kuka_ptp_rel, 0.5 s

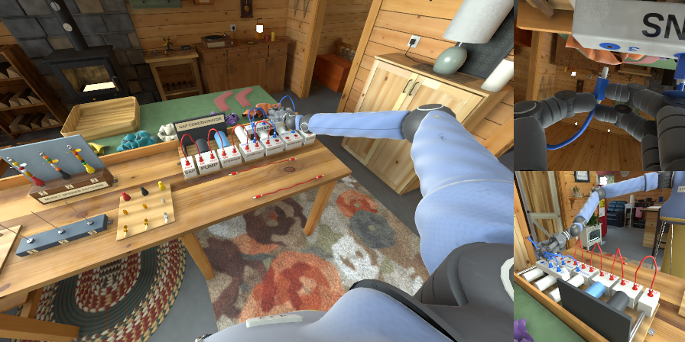R joints 77 49 -104 78 8 -31 1, 1133 -434 181, 96 -4 -27, 2 100 -9, 2, tips 0 -15 158, 15 15 161, -15 4 159. Torso joints 755. Base. Head -16 46. Camera 122 -17 760, 67 -19 -72, -28 -96 0

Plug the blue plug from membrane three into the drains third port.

PTP_REL {A1 -1.61, A2 -1.23, A3 -2.18, A4 -1.52, A5 5.08, A6 -0.25, A7 -3.38}
GRIP(0.0)
SET_torso({t1 3.8})
